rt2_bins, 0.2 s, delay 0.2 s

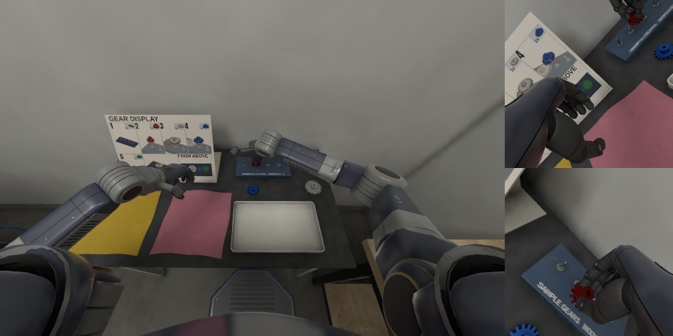R 576 -10 107, -1 -1 -100, 97 22 -1, 13, tips 15 30 124, 21 58 125, 3 60 125, -12 53 122, -27 56 109. L 403 230 164, 0 0 -100, -97 25 0, 46, tips 15 -16 124, 21 -77 125, 4 -77 125, -12 -78 122, -28 -80 109. Base. Head 0 53. Camera 108 1 668, 60 0 -80, 0 -100 0

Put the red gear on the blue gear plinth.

0 140 142 124 128 128 128 255 128 128 128 128 128 128 128 128 128 128 128 128 128 128 128 128 128 128 128 128 128 133 128 128 128 128 128 128 128 128 128 128 128 128 128 128 128 128 128 128 128 128
